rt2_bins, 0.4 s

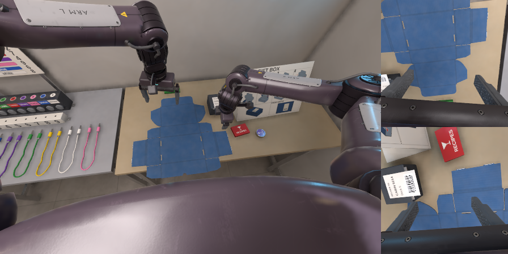R 495 -221 170, 22 -11 -97, -97 8 -22, 96. L 515 53 322, 0 3 -100, 19 98 3, 110. Base. Camera 122 -11 774, 49 -6 -87, -13 -99 0

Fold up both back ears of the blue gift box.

0 149 132 76 132 145 91 192 134 174 55 135 130 52 148 128 128 128
